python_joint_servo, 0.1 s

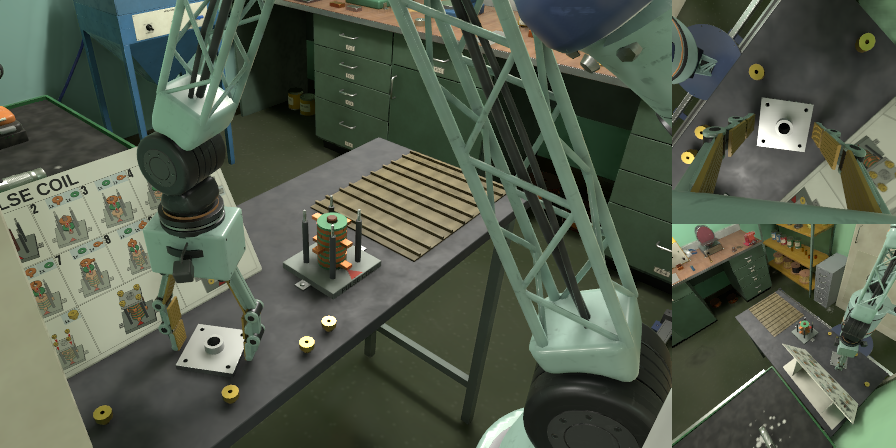R joints -5 24 130 0 26 -106, 578 52 19, 0 0 -100, 93 37 0, 112. Torso joints 15. Base. Camera 57 509 693, 44 -71 -55, -85 -53 0
arm.servo_j([-0.093, 0.424, 2.272, 0.003, 0.449, -1.858])
arm.gripper.move(0.112)
torso.move(0.015)
base.move(0.000, 0.000, 0.000)

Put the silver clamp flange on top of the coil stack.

arm.servo_j([-0.094, 0.424, 2.273, 0.002, 0.448, -1.857])
arm.gripper.move(0.084)
